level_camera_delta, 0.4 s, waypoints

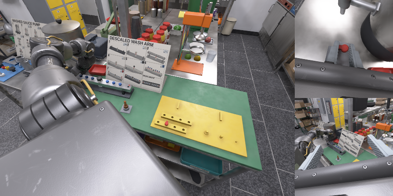R 203 51 108, -47 10 87, 86 -15 48, 110. L -500 549 705, -74 63 23, 29 -1 96, 24. Base. Head 50 49. Camera 631, 0 75 66, 100 0 0

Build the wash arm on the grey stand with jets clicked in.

R499500501500500500500 L500495500499500499476 B500500500
